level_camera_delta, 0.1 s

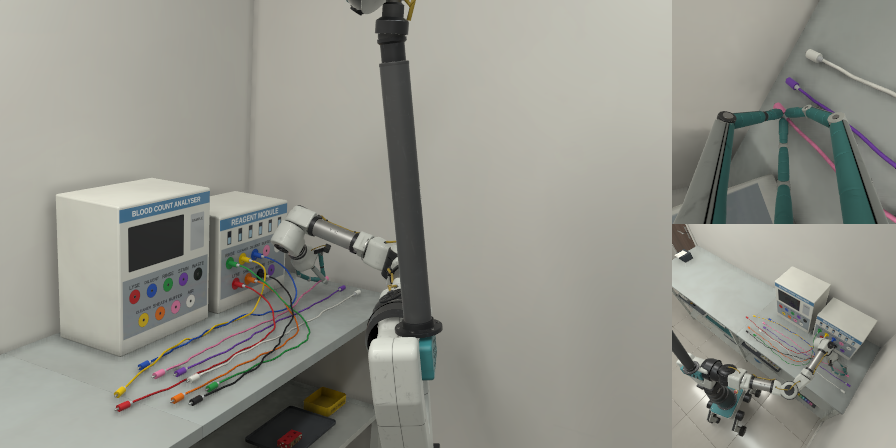R -5 712 2226, 37 62 69, -29 78 -55, 5, tips 0 -9 198, 8 4 199, -8 4 199. Base. Camera 1660, 1 23 97, 100 -6 0

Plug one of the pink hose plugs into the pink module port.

R499495494500494500495t500509497i487493494m513493494 B500500500
